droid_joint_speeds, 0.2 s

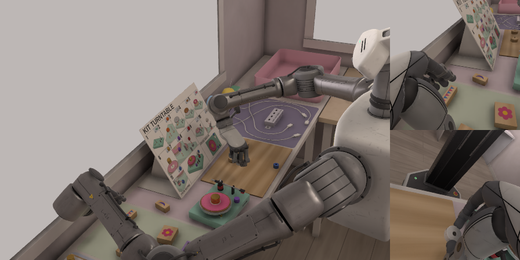R joints 64 43 -68 80 111 -95 -112, 591 -208 80, 0 1 -100, -93 37 0, 9, tips 17 34 122, 18 71 123, 7 48 72, -11 45 64. L joints 40 49 -18 78 98 -79 -17, 676 313 166, -29 -42 -86, -74 67 -7, 104, tips 9 10 133, 25 -112 135, 7 -113 135, -11 -113 131. Torso joints 737. Base. Camera -202 1037 1114, 53 -67 -51, -80 -60 -5

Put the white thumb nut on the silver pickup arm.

[0.21, -0.26, -0.22, -0.06, -0.07, -0.22, -0.37, 1.00, 0.000, 0.000, 0.000, 0.000, 0.000, 0.000, 0.000, 0.000, 0.000, 0.000, 0.000, 0.000, 0.00, 0.00, 0.00, 0.00, 0.00, 0.00, 0.00, 0.00, 0.000, 0.000, 0.000, 0.000, 0.000, 0.000, 0.000, 0.000, 0.000, 0.000, 0.000, 0.000, -0.002, 0.000, 0.000, 0.00]
